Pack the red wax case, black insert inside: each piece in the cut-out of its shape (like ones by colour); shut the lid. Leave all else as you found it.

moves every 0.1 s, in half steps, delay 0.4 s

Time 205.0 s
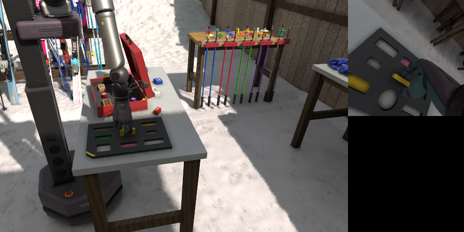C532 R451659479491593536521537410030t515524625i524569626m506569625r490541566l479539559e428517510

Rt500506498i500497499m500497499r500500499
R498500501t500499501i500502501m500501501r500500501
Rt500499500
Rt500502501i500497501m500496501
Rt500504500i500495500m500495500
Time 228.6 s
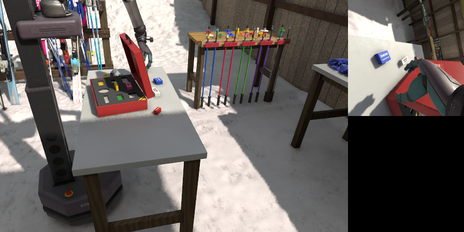C532 R454643633470590469572500430073t515503625i524591625m506591626r490540566l478539560e432522618

R558546379499530504500
R547546401499524504500
R532544432499516502500
R519542457
R509530478
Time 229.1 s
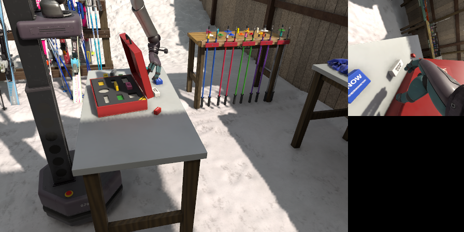C532 R469651605459588475551500414073t515503625i524591625m506591626r490540566l478539560e442531603

hold
hold
hold
hold
hold
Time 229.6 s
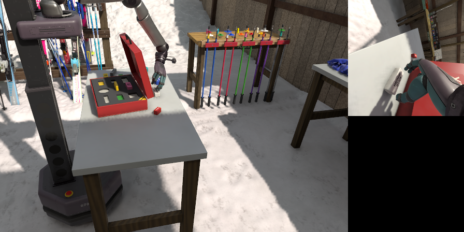C532 R476660592454587480541501409073t515503625i524591625m506591626r490540566l478539560e445541595

hold
R498500499t500489500i500508501m500511500
R498502499
R498504499i500508500
hold
R499504498
R499504498
R499510498
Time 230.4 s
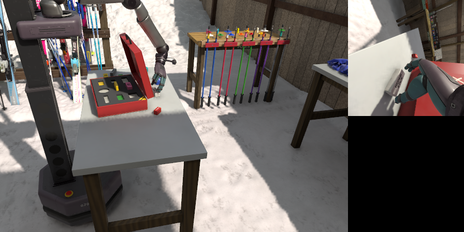C532 R476661591455587480541500409089t515494625i524598626m506599626r490540566l478539560e445542594

R499516498
R499528498e493536508
R500536500e490548512
R498532499
R498520499500500500500
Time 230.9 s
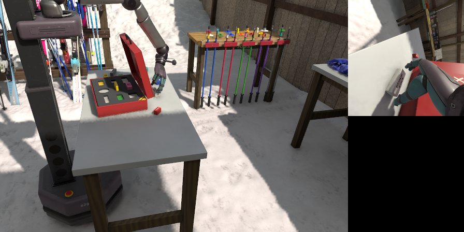C532 R476662591455587480541500409094t515492624i524601626m506601626r490540566l478539560e445543594

hold
hold
hold
hold
Rt500505500i500496500m500496500
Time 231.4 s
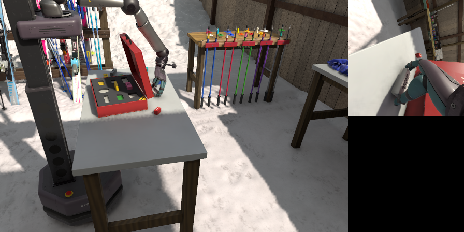C532 R476667591454587480541500409094t515492624i524601626m506601626r490540566l478539560e443549596

hold
Ri500496500m500496500
Rt500504500i500497500m500496500
Rt500505500i500497500m500496500
Rt500502500i500497500m500496500
Rt500499500i500502500m500500499
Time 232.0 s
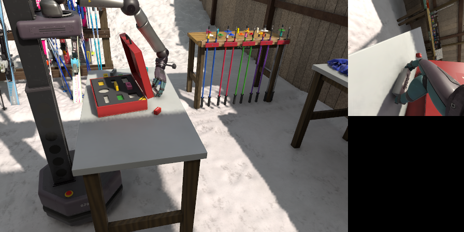C532 R476668591454587480541500409086t515497624i524597626m506598626r490540566l478539560e443550596

Rt500507501i500498500m500498500r500500499l500500499
Rt500515501i500495501m500495500r500500497l500500497
Rt500520501i499491501m500491500l501500497
R498492499m500490500r500500497
R498478501500498500500i499491501r500500497l501501498
R494466515500490500500t501517500l500500498
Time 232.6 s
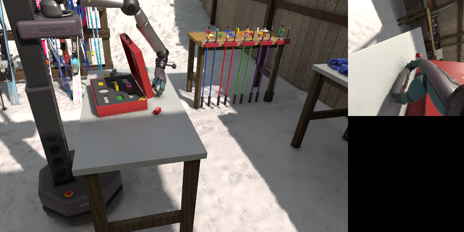C532 R476668591454587480541500409081t515499624i524595626m506595625r490540566l478539559e443550596

R489458532500478500500r500500497l500500498
R483458553500466500500r499500497l500500498
R478458569500456500500
R473462578500450500500r500501497l500501498
R472466582500446500500
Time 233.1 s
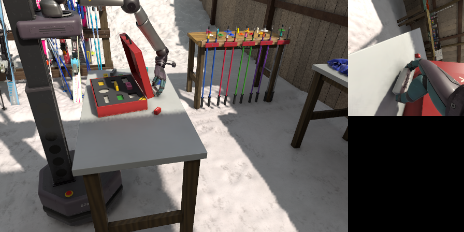C532 R476665592455587479542500409078t515501625i523594626m506594625r491540562l479540555e443547596

R470470581500444500500e466452567
R470472583500444500500t500517500r500501499l500501498
R470472581500444500500
R470474581500446500500
R470476581500446500500r499501499
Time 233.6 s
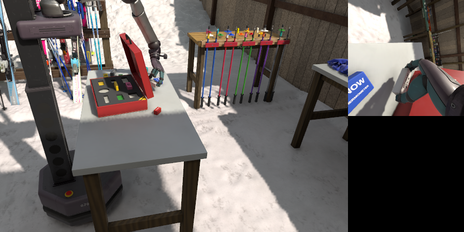C532 R472658603462587468564500424078t515501625i523594626m506594625r490541558l478541553e441537605

R469476578500446500500
R468478576500444500500
R467480572502444501500e455466549
R466480567502444501500
R463482562502444501500
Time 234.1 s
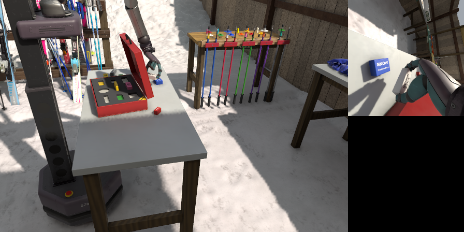C532 R467653620477586455589500455078t515501625i523594626m506594625r490542556l478542551e434529617

R462484558500446500500
R462486553500446500500
R459488548500446500500
R458488544500444500500
R456490537500444500500
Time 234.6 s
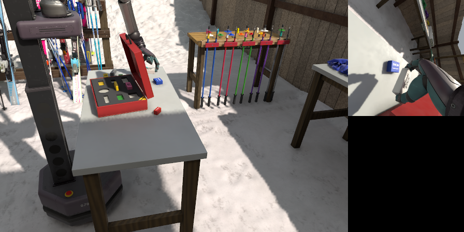C532 R463650633493587451599500486078t515501625i523594626m506594625r490542556l478542551e425522626

R455492533500444500500
R457494525502450501500
R463496520502456501500
R471498513502468501500
R482498505500480500500
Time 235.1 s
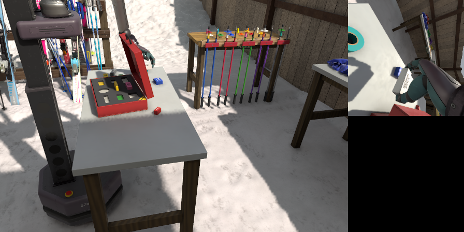C532 R455647643513586451597500525078t515501625i523594626m506594625r490542556l478542551e417517632

hold
R496498499
hold
hold
R490498499500490500500
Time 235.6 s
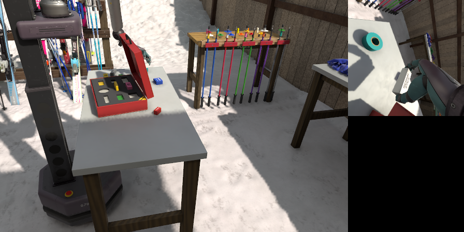C532 R450647647523587456588500547078t515501625i523594626m506594625r490542556l478542551e412514635

R480500503500480500500
R468500503500466500500
R460502503500458500500
R452504499500450500500
R447504497502446501500
R444504492502446501500
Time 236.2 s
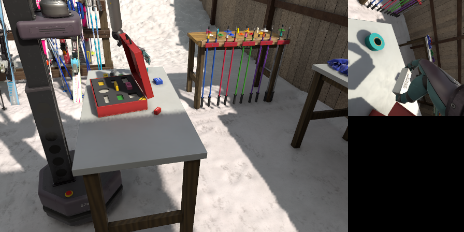C532 R449647647526587457586500552078t515501625i523594626m506594625r490542556l478542551e411514636

R441504487502446501500
R440504483500446500500
R438502476500444500500
R436500469500444500500
R433498460502444501500
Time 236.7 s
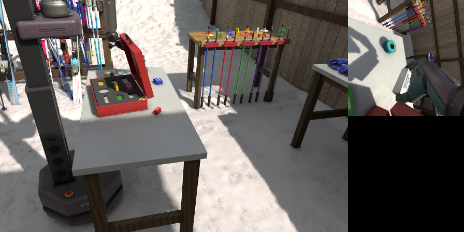C532 R441648648538586467566500575078t515501625i523594626m506594625r490542556l478542551e409514637

R427494442501444502500
R423490421499446502500
R425484399500446500500
R433480385500446500500
R460480380502446501500
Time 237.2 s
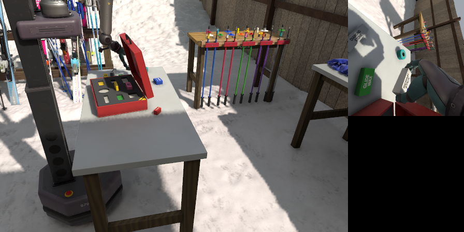C532 R430648645547586482535500594078t515501625i523594626m506594625r490542556l478542551e410516638

R490482383501446502500
R522486388501448502500
R545490396499452502500t499517500i501491500m499491499
R553500411499458502500
R548510428499466502500
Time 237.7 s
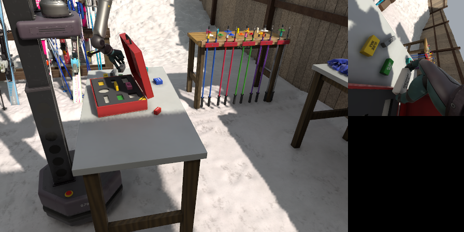C532 R419646630551586498503500600078t515501625i523594626m506594625r490542556l478542551e412522637

R533522451500476500500
R519530470
R509526484498494499500t502518500i499493501
hold
hold
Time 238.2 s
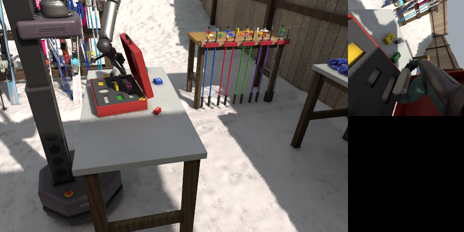C532 R425645610548587515470500595078t514501624i524593625m506594625r490542556l478542551e420531631

hold
hold
hold
hold
R499508498502498499500
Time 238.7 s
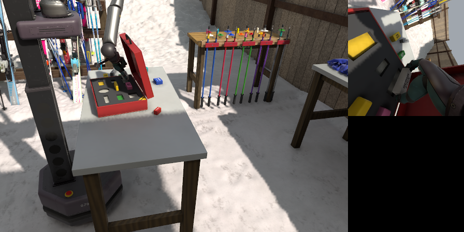C532 R427649607547587518464500593078t515501624i524594625m506594625r490542556l478542551e423536629

R497516495
R498524493503498497500t500517500i500491501m500491500
R498526493
R497520495
hold
R499504498500498500500
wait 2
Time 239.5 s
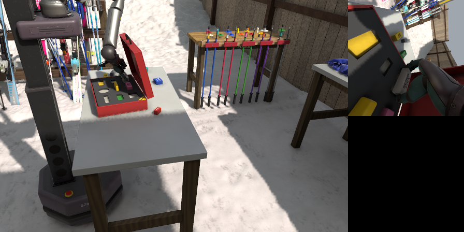C532 R427652606547586519463500593078t515501624i524594625m506594625r490542556l478542551e423540628

R499500498
Rt499513501i500494501m500493500
Rt500504500i500498500m500498500
R499498498t500499500i500501500m500501500
R499496498t500497500i500503500m500503500
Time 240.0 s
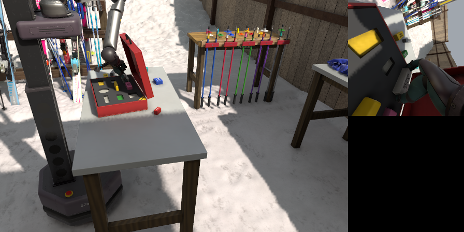C532 R427653606547586520463500593078t515501624i524594625m506594625r490542556l478542551e424541628

R499492498t500496500i500505500m500505500
R498482499t500494500i500506500m500506500r500500503l500499504
R498472501t500496500i500502500m500503500r500499504l500499503
R491462508r500498507l501498506
R482454518499500502500r500499504l500499502
R464444539498500506500t500501500r500501504l500500502
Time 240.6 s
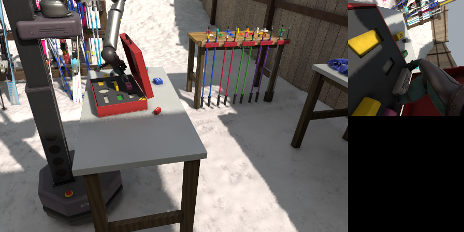C532 R427653606547586519462500593085t515497624i524597625m506597625r490542556l478542551e424541628

R444438563497500510500r500500502l500500502
R429434588496500513500r500500502e423390551
R424436603493500517500
R431438617493500519500r500500501l501500502
R442442627493500519500r500499501
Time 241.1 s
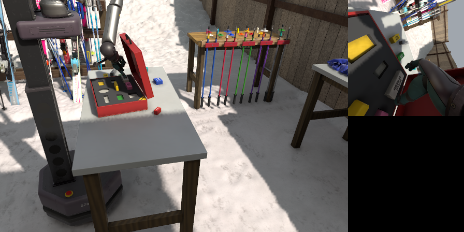C532 R425646609547586519462500593091t515493624i523599626m506600625r490541563l478540556e421534631

R459446636492502521500
R475452643492502521500r500499501l500499501
R500464646491502522500
R521480643491502522500e481438478
R551502633491504522500e516478480
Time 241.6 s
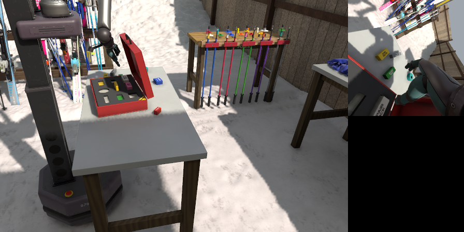C532 R413636626539591516463500593091t515494624i523599625m506600625r490541565l478540559e406511639

R576524620491506522500e544516484
R597544605491506522500e568548486
R609558592492508521500e576572491
R615566579494508521500e574592494
R617572571494510519500
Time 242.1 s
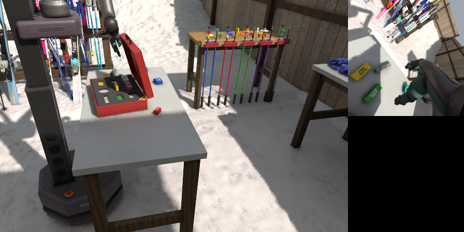C532 R411630652526596510464500593091t515494624i523599625m506600625r490540566l478539560e397494636

R615578562494512519500
R611582555495512517500
R594580542496510515500
R574574532497508512500
R546564520
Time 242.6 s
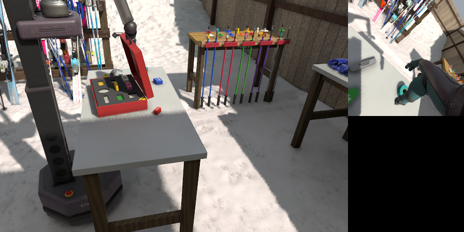C532 R431641673510599504468500595091t515494624i523599625m506600625r490540566l478539560e410506634

R526552510
R512534503
hold
hold
hold
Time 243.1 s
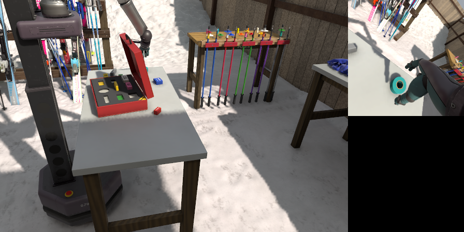C532 R448655681500600500474500596091t515494624i523599625m506600625r490540566l478539560e417529634

hold
hold
R499498498500502500500
hold
R499498498
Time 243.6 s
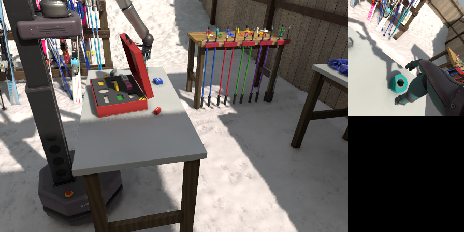C532 R449660682500600500474500597091t515494624i523599625m506600625r490540566l478539560e418534634

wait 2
R499512498t500511500i500489500m500488500
R499526498t500505501i500498500m500498500l501500499
R499538496t500504500i500497500m500497500l501500500
R499540496t500504500i500497500m500495500
R499530498t500503500i500496500m500495500
Rt500503500i500497500m500495500
R499506498i500501500m500499500
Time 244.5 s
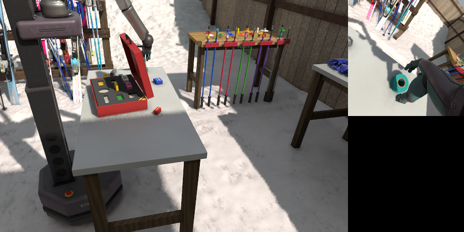C532 R449661682500600500475500597077t515501625i523593626m506593625r490540566l478539560e418535634

Rt500507500i500498500m500496500r500501499l500501499
Rt500502500i500497500m500499500r500501500l500501500
Rt500504500i500498500m500497500r500500499l500500499
Rt500498500i500499500m500501500r500500501l500500501
hold
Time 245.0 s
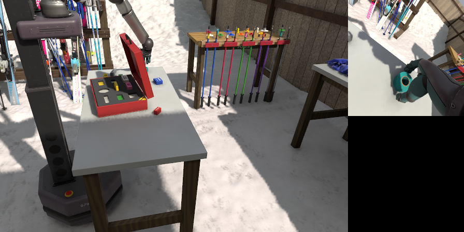C532 R449667682500600500475500597071t515504625i523591626m506590625r490540566l479539560e418541633

R499496498
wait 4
Rt500503500i500496500m500495500
hold
Rm500495500
Rt500503500i500496500m500495500
Ri500496500m500495500
